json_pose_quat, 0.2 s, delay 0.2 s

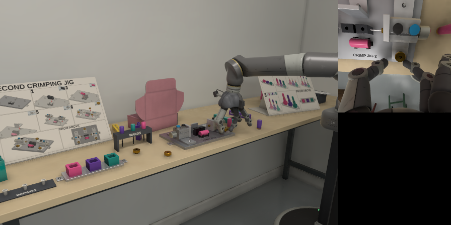R 532 -317 896, 0 -13 -99, -100 -2 0, 39, tips 0 -29 175, 30 121 160, 0 33 179, -30 123 158. Base. Camera 1395 466 1283, -55 -79 -27, -82 57 0
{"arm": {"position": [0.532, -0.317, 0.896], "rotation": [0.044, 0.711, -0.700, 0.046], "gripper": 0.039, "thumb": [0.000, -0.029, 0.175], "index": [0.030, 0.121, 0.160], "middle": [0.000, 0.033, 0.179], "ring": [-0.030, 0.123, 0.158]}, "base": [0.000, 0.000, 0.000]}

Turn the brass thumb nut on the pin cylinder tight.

{"arm": {"position": [0.509, -0.357, 0.896], "rotation": [0.044, 0.710, -0.701, 0.044], "gripper": 0.033, "index": [0.030, 0.125, 0.156], "middle": [0.000, 0.027, 0.178], "ring": [-0.030, 0.124, 0.157]}, "base": [0.000, 0.000, 0.003]}
